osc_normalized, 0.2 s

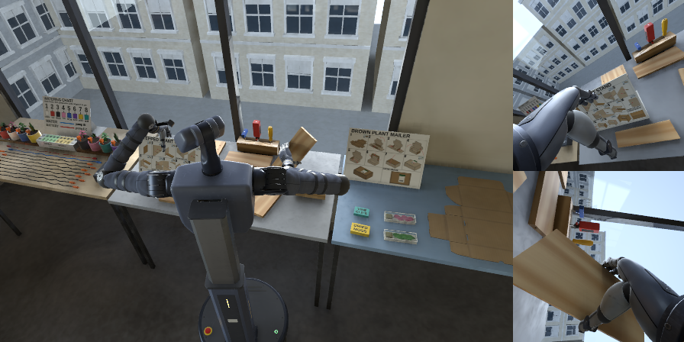R 589 -312 993, 73 -53 -42, 68 65 35, 96, tips 17 -16 121, 22 110 121, 4 110 124, -12 110 121, -28 103 103. L 445 315 1223, 0 0 -100, -100 0 0, 96, tips 15 12 123, 21 -106 124, 4 -106 125, -13 -107 122, -28 -104 102. Base. Camera -882 -270 2225, 74 8 -67, 4 -100 -8

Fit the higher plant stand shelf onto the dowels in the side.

[-0.133, 0.155, 0.031, -0.204, -0.064, 0.049, -1.00, 0.000, 0.000, 0.000, 0.000, 0.000, 0.000, 0.000, 0.000, 0.000, 0.000, 0.000, 0.000, 0.000, 0.000, 0.000, 0.000, 0.000, 0.000, 0.000, 0.000, 0.000, -1.00, 0.000, 0.000, 0.000, 0.000, 0.000, 0.000, 0.000, 0.000, 0.000, 0.000, 0.000, 0.000, 0.000, 0.000, 0.000, 0.000, 0.000, 0.000]
